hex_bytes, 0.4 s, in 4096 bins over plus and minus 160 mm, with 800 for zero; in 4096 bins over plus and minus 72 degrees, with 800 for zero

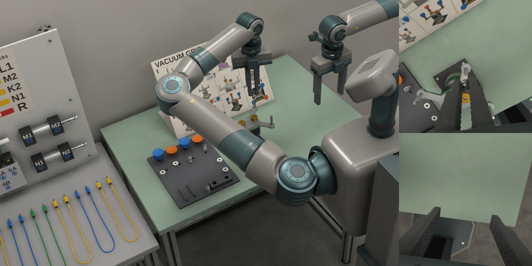R 313 1176 1439, 0 100 0, 89 0 45, 84. L 60 1154 1469, 0 100 0, 100 0 8, 13. Base. Camera 1355, -7 67 74, 99 11 0

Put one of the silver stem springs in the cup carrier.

80080080080080080058487F8178A580E804800FFF800800800
